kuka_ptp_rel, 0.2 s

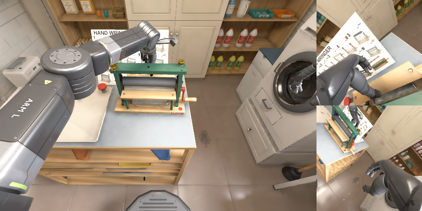R joints 96 98 -69 121 100 -76 6, 335 -398 1162, 0 0 -100, 94 34 0, 33, tips 15 23 125, 24 70 126, 6 71 126, -10 40 66, -21 39 60. L joints 91 -1 -100 36 74 -61 43, 683 33 999, -9 5 -99, -100 -1 8, 61, tips 17 9 123, 21 -68 123, 5 -67 123, -9 -33 67, -20 -34 60. Torso joints 351. Base. Head 0 50. Camera 72 -2 1438, 64 0 -77, 0 -100 0

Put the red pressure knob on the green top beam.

R: PTP_REL {A1 0.04, A2 -0.08, A3 0.09, A4 0.16, A5 -0.06, A6 -0.10, A7 0.23}
R: GRIP(33.1)
L: PTP_REL {A1 -0.09, A2 -0.81, A3 0.52, A4 -2.19, A5 0.39, A6 0.09, A7 -1.61}
L: GRIP(55.4)
L: SET_thumb({thumb_x -0.9, thumb_y -3.3, thumb_z 1.0})
L: SET_index({index_x 0.0, index_y 4.1, index_z 1.0})
L: SET_middle({middle_x 0.0, middle_y 1.1, middle_z 1.5})
